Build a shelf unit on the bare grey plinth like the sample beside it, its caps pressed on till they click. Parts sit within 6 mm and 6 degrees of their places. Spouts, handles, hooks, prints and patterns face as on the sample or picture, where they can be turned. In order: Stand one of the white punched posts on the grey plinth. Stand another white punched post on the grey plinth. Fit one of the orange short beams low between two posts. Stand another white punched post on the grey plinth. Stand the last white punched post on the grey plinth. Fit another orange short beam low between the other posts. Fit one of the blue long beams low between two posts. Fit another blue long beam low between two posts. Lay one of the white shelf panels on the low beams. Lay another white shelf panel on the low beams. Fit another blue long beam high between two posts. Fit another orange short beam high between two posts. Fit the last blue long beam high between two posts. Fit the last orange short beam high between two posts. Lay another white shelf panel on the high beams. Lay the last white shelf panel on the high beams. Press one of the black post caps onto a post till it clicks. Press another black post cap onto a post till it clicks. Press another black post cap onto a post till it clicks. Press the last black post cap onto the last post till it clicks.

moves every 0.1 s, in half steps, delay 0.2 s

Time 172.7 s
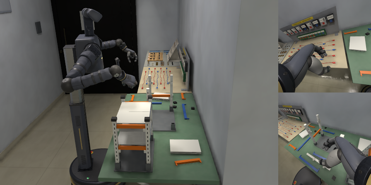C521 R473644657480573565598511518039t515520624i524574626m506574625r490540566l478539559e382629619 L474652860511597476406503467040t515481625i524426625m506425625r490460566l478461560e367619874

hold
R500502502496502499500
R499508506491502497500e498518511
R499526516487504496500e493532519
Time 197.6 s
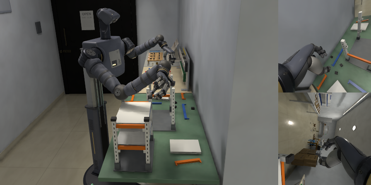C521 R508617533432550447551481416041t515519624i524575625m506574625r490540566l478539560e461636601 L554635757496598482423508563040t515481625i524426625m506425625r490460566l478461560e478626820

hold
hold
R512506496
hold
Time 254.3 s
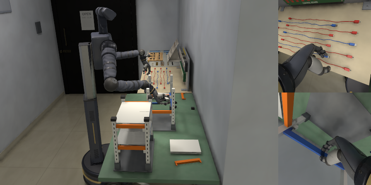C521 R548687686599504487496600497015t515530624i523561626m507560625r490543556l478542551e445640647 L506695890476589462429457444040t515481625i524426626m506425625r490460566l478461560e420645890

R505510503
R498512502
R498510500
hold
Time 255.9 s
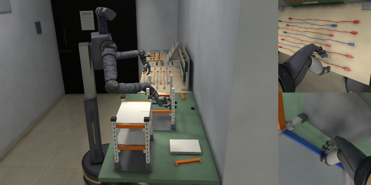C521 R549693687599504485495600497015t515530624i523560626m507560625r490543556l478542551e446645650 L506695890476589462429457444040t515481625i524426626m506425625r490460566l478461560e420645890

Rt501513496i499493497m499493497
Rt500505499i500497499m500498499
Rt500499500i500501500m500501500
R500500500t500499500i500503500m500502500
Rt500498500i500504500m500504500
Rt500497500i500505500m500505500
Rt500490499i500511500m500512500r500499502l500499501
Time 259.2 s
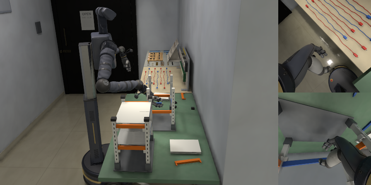C521 R530693687590525464497586551040t515519624i524574625m507574625r490540566l479539560e429640647 L454684895511584446477450417040t515481625i524426626m506425625r490460566l478461560e365640872

R480496501530518507500 L460494502496482501500
R480498499530520507500 L478496502496486501500
R482498499528520510500 L490498502498492500500
R482496499528520510500
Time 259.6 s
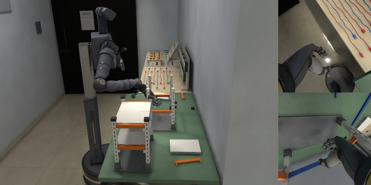C521 R525693687583539459501572569040t515519624i524574625m507574625r490540566l479539560e424639647 L443681896520582446489447416040t515481625i524426626m506425625r490460566l478461560e359641864

R482496499528520512500 L500500500500498502500
R480496499528520512500
R480496499526520512500 L502500500500500500500
R480498499527522514500
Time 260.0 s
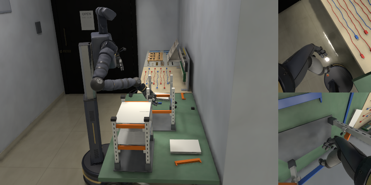C521 R520693687571556457508554584040t515519624i524574625m507574625r490540566l479539560e421637646 L443681896521582446492447416040t515481625i524426626m506425625r490460566l478461560e359641864

R482498499527522514500e485502505 L500500500
R479498497527522514500
R479496497525522514500
R479496497523522517500
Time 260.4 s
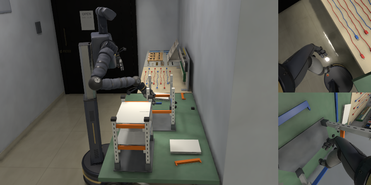C521 R516693687559569459517539590040t515519624i524574625m507574625r490540566l479539560e417636647 L443681896521582446492447416040t515481625i524426626m506425625r490460566l478461560e359641864

R479498497523522517500
R479498497525522516500
R479498495523522517500
R483498497521522517500
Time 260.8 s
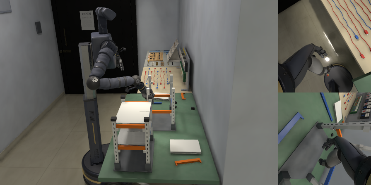C521 R510693687544582464528525593040t515519624i524574625m507574625r490540566l479539560e414635647 L443681896521582446492447416040t515481625i524426626m506425625r490460566l478461560e359641864

R486498498521522519500
R491498497519520517500
R495498497514518514500
R498500498510514511500
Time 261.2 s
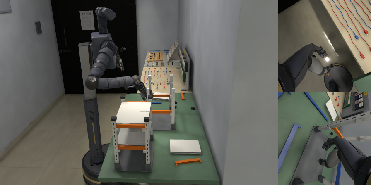C521 R506693686525593474542513590040t515519624i524574625m507574625r490540566l479539560e413635647 L443681896521582446492447416040t515481625i524426626m506425625r490460566l478461560e359641864

R500500500507508507500
R500500500505504503500
hold
hold
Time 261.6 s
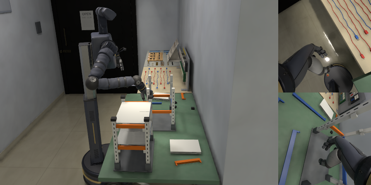C521 R506693686518596478548511587040t515519624i524574625m507574625r490540566l479539560e414636647 L443681896521582446492447416040t515481625i524426626m506425625r490460566l478461560e359641864

B500500499
B500500494
B500500487
B500500479
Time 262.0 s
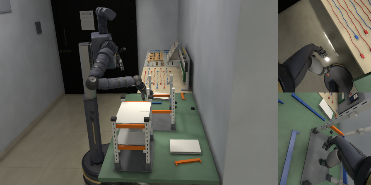C521 R505693685518596478549511586040t515519624i524574625m507574625r490540566l479539560e413636648 L444681895520582446491447416040t515481625i524426626m506425625r490460566l478461560e360641865

R500500498 B500500472
L502500500 B500500465
B500500459
B500500453
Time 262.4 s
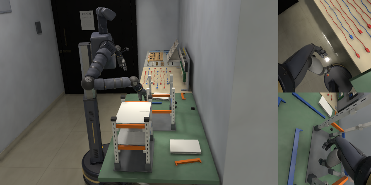C521 R498693678516596477555511583040t515519624i524574625m507574625r490540566l479539560e404636648 L454681892516582445485447417040t515481625i524426626m506425625r490460566l478461560e368641868

B500500447
B500500441
R498500498 B500500436
L502500498 B500500432
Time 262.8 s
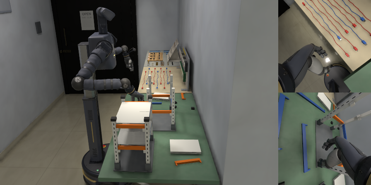C521 R481693663512596474569511571040t515519624i524574625m507574625r490540566l479539560e385636650 L476681882506582443470447421040t515481625i524426626m506425625r490460566l478461560e384641873

B500500428
B500500425
B500500421
B500500419
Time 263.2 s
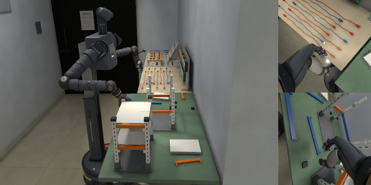C521 R459693651507596472582511557040t515519624i524574625m507574625r490540566l479539560e360636658 L497681867495582443456447428040t515481625i524426626m506425625r490460566l478461560e408641876

B500500417
B500500416
B500500415
B500500415
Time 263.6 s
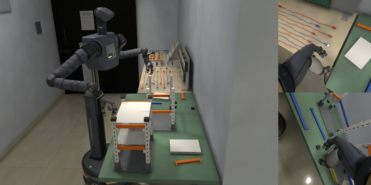C521 R425693642499596472594511532040t515519624i524574625m507574625r490540566l479539560e335636673 L521681838479582446437447443040t515481625i524426626m506425625r490460566l478461560e435641873

B500500416
B500500418
B500500420
B500500422
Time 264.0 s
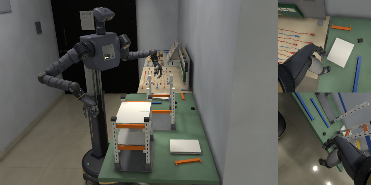C521 R397693641493596473599511510040t515519624i524574625m507574625r490540566l479539560e314636695 L534681812468582452426447458040t515481625i524426626m506425625r490460566l478461560e461641863

B500500425
B500500429
B500500434
B500500439
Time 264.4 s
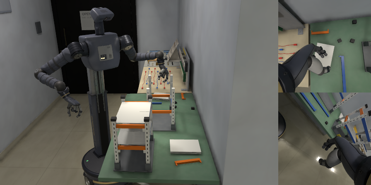C521 R366693648486596475598511485040t515519624i524574625m507574625r490540566l479539560e300636718 L542681779457582462418447478040t515481625i524426626m506425625r490460566l478461560e481641849

B500500444
L500500502 B500500449
B500500455
R502500500 B500500462
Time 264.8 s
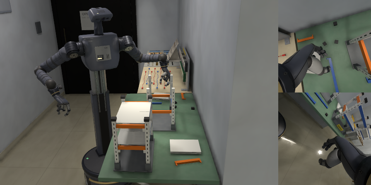C521 R349693656483596478595511471040t515519624i524574625m507574625r490540566l479539560e293636738 L542681759452582469416447491040t515481625i524426626m506425625r490460566l478461560e495641835

B500500469
B500500476
L500500502 B500500483
R502500500 B500500490
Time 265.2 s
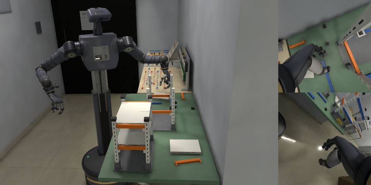C521 R338693663480596480591511461040t515519624i524574625m507574625r490540566l479539560e291636749 L541681746449582474415447499040t515481625i524426626m506425625r490460566l478461560e501641826

L500500502 B498500496
B489500499
B475500500
B460500500
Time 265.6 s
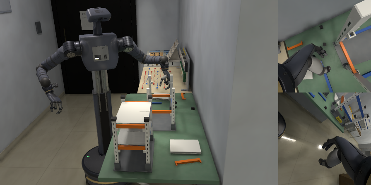C521 R337693664480596480591511460040t515519624i524574625m507574625r490540566l479539560e290636753 L540682745448582475415447500040t515481625i524426626m506425625r490460566l478461560e501641827

B450500500
B444500500
L499498504 B445500500
R501500496 B451500499
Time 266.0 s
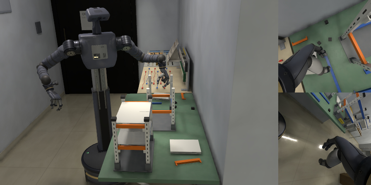C521 R330693688480596480591511460040t515519624i524574625m507574625r490540566l479539560e284636772 L533681769448582475415447501040t515481625i524426626m506425625r490460566l478461560e496641846

B461500499
B475500500
B490500501
R501502494 B499500508
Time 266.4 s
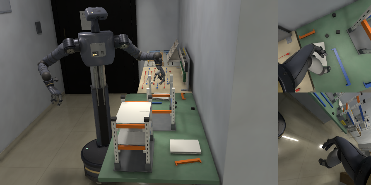C521 R326692702480596479591510460040t515519624i524574625m507574625r490540566l479539560e280636789 L529681783448582474415447501040t515481625i524426626m506425625r490460566l478461560e491641862

B501500521
B501500537
R502498502 L501500506 B500500550
B500500560
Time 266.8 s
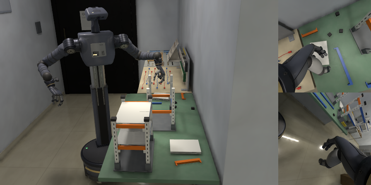C521 R334693695482596479594511467040t515519624i524574625m507574625r490540566l479539560e281636782 L531681791450582471416447494040t515481625i524426626m506425625r490460566l478461560e487641868

B500500567
L500500500 B500500572
B500500574
R500500500500498500500 B500500573
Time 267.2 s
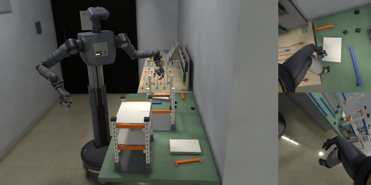C521 R354693686486596475598511484040t515519624i524574625m507574625r490540566l479539560e287636760 L531681816456582463418447479040t515481625i524426626m506425625r490460566l478461560e473641884

B500500569
R500500502500500500500 B500500563
B500500554
B500500542
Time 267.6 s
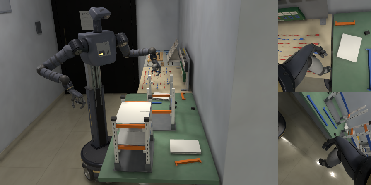C521 R380693680491596473599511505040t515519624i524574625m507574625r490540566l479539560e299636737 L525681844465582454424447463040t515481625i524426626m506425625r490460566l478461560e454641898

R498500498 B500500529
L500500498 B500500515
R496500501 L501500496
hold
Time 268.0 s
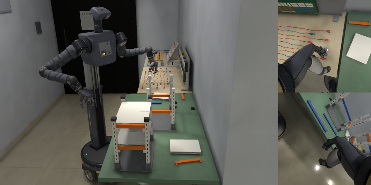C521 R392693679494596472598511515040t515519624i524574625m507574625r490540566l479539560e306636728 L521681856470582451428447456040t515481625i524426626m506425625r490460566l478461560e445641903

hold
hold
hold
R502500500
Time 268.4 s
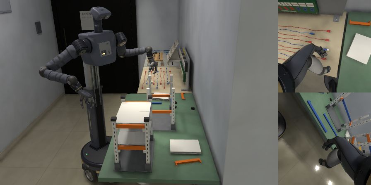C521 R392693679494596472598511515040t515519624i524574625m507574625r490540566l479539560e306636728 L521681855469582451428447456040t515481625i524426626m506425625r490460566l478461560e446641903

R510502498502502500500
R520504499504504499500
R542506497508506497500
R564510494508508497500
R584514493508510497500
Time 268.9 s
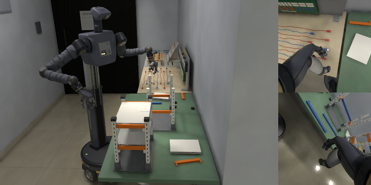C521 R396694679494597476599509512040t515519624i524574625m507574625r490540566l479539560e308638725 L521681855469582451428447456040t515481625i524426626m506425625r490460566l478461560e446641903

R596516493510510496500
R603516496509508494500e583562462
R605518497509508494500e591564475
R605518499509508494500e596558481
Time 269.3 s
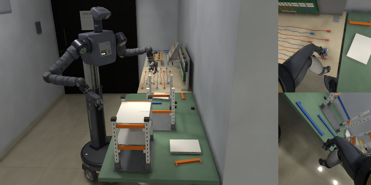C521 R416697677495598482600506506040t515519624i524574625m507574625r490540566l479539560e323649715 L521681855469582451428447456040t515481625i524426626m506425625r490460566l478461560e446641903

R603518500509506494500e597550484
R603520500507504495500e597546488
R604522502508504497500e598538492
R604522504508504497500e599530496
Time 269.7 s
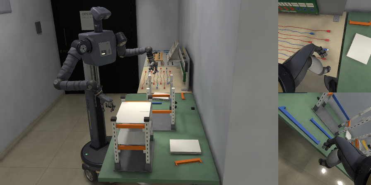C521 R439702677497599489600503502040t515519624i524574625m507574625r490540566l479539560e344661711 L521681855469582451428447456040t515481625i524426626m506425625r490460566l478461560e446641903

R602522504508502497500
R600524504506500497500
R600526504506500497500
R596530503506500497500
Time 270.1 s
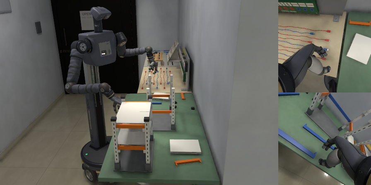C521 R459706678498600495600502500040t515519624i524574625m507574625r490540566l479539560e366666710 L521681855469582451428447456040t515481625i524426626m506425625r490460566l478461560e446641903

R587532502506498497500
R567534499
R542536497502498500500
R520528497
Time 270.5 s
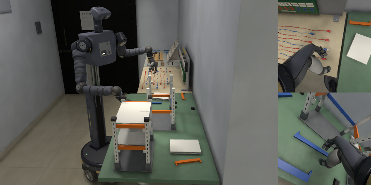C521 R480714679499600499600501501040t515519624i524574625m507574625r490540566l479539560e385665710 L521681855469582451428447456040t515481625i524426626m506425625r490460566l478461560e446641903

R506518497500500498500
hold
hold
hold
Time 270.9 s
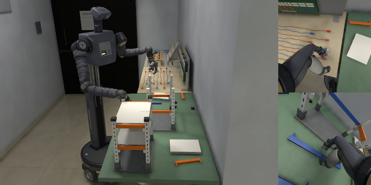C521 R483718678500600500600500502040t515519624i524574625m507574625r490540566l479539560e388665710 L521681855469582451428447456040t515481625i524426626m506425625r490460566l478461560e446641903

hold
R500510500
R498520502
R500526502
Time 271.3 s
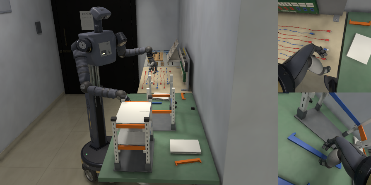C521 R483719678500600500600500502040t515519624i524574625m507574625r490540566l479539560e388665710 L521681855469582451428447456040t515481625i524426626m506425625r490460566l478461560e446641903

R500528500500502498500
R500522500
R498516500500500500500
R500506500
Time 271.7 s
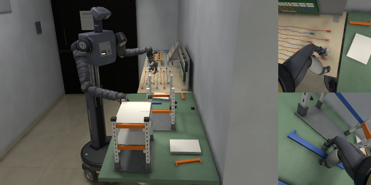C521 R483725679501600500600499501040t515519624i524574625m507574625r490540566l479539560e389665711 L521681855469582451428447456040t515481625i524426626m506425625r490460566l478461560e446641903

hold
hold
Rt500508500i500492500m500492500
Rt500512500i500488500m500488500
Rt500511500i500488500m500488500
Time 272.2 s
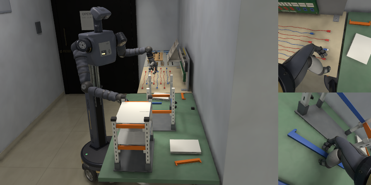C521 R483725679500600500600500501033t515522624i524570626m507570625r490540566l479539560e389665711 L521681855469582451428447456040t515481625i524426626m506425625r490460566l478461560e446641903

Rt500511500i500494500m500495500
Rt500504500i500495500m500501500
Rt500500499i500499500m500499500
Rt500506498i499495499m499495499r500500499l500500499
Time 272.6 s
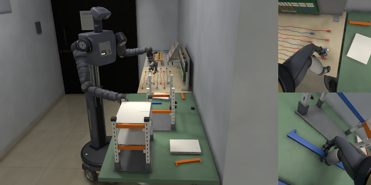C521 R483725679500600500600500501018t515529625i524562626m507563626r490540566l479539560e389665711 L521681855469582451428447456040t515481625i524426626m506425625r490460566l478461560e446641903

Rt501513496i499493497m499492497r500500497l501500497
Rt502517495i498492497m499492496
Rt502517495r500500497l501500497
Rt502517495i499492498m500492497r500500497
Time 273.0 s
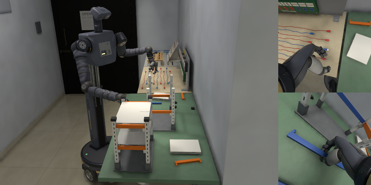C521 R483725679500600500600500501016t515530624i524560625m506560625r490540563l479539557e389665711 L521681855469582451428447456040t515481625i524426626m506425625r490460566l478461560e446641903

Rl500500498
Rr500500497l500500498
hold
Rt501517495r500501497l500501498
R500500500
